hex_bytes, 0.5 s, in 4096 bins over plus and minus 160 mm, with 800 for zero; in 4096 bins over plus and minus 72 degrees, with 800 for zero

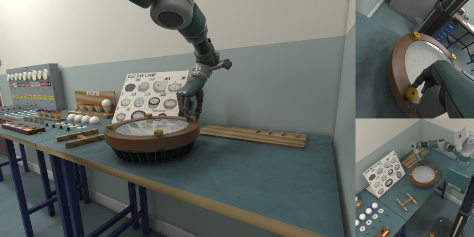R 46 145 715, 1 100 0, -75 1 -66, 15, tips 15 27 124, 15 69 126, 6 44 74, -10 40 66, -22 39 59. Base. Camera 249, -1 21 98, 100 5 0

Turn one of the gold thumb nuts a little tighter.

800800800800800800FFF81D92679D8266D979C8018027E88008007E680680B7F1800800800
